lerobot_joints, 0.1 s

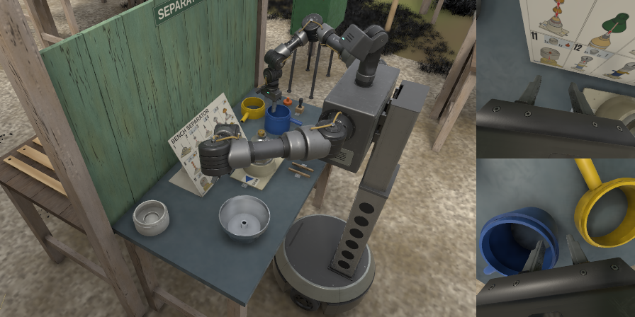R joints 102 29 -127 100 -58 6 -93, 527 -257 92, 0 0 -100, 95 -32 0, 43. L joints 94 50 -115 123 -63 -29 -20, 483 319 93, 34 1 -94, 2 -100 0, 54. Torso joints 719. Base. Camera -134 1179 1194, 37 -62 -69, -86 -52 0
{"right_j1.pos": 102.1, "right_j2.pos": 29.0, "right_j3.pos": -127.0, "right_j4.pos": 99.7, "right_j5.pos": -57.8, "right_j6.pos": 5.7, "right_j7.pos": -92.5, "right_grip.pos": 39, "left_j1.pos": 94.0, "left_j2.pos": 49.9, "left_j3.pos": -115.3, "left_j4.pos": 123.5, "left_j5.pos": -63.0, "left_j6.pos": -28.7, "left_j7.pos": -20.2, "left_grip.pos": 49, "t1.pos": 718.5, "forward.pos": 0.0, "left.pos": 0.0, "turn_left.pos": 0.0}

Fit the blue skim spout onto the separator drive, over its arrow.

{"right_j1.pos": 102.1, "right_j2.pos": 29.0, "right_j3.pos": -126.9, "right_j4.pos": 99.8, "right_j5.pos": -57.9, "right_j6.pos": 5.7, "right_j7.pos": -91.9, "right_grip.pos": 3, "left_j1.pos": 94.0, "left_j2.pos": 49.9, "left_j3.pos": -115.3, "left_j4.pos": 123.4, "left_j5.pos": -63.0, "left_j6.pos": -28.7, "left_j7.pos": -20.2, "left_grip.pos": 49, "t1.pos": 718.5, "forward.pos": 0.0, "left.pos": 0.0, "turn_left.pos": 0.0}
